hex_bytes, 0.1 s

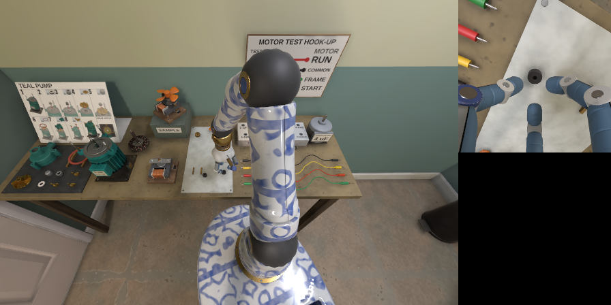R -24 686 434, 0 100 0, -100 0 5, 30, tips 0 -23 146, 20 12 147, -20 12 147. Camera 1549, 0 80 60, 100 0 0

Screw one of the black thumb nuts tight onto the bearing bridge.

7F580287F800800800C9E800800800800800800800800800
